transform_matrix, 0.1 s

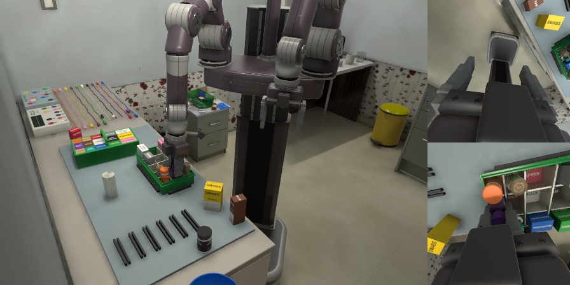R 366 -235 81, 5 -4 -100, -64 -77 0, 27. L 336 100 299, 0 0 -100, 0 -100 0, 94. Base. Camera 1185 134 718, -83 -24 -50, -28 96 2
right matrix: 0.769 -0.637 0.050 0.366 -0.635 -0.771 -0.042 -0.235 0.065 0.000 -0.998 0.081; gripper: 0.027
left matrix: 1.000 0.000 -0.002 0.336 0.000 -1.000 0.001 0.100 -0.002 -0.001 -1.000 0.299; gripper: 0.094
base: 0.000 0.000 0.000

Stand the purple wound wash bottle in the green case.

right matrix: 0.769 -0.636 0.054 0.366 -0.635 -0.771 -0.043 -0.235 0.069 -0.002 -0.998 0.079; gripper: 0.025
left matrix: 1.000 0.000 -0.001 0.336 0.000 -1.000 0.002 0.100 -0.001 -0.002 -1.000 0.299
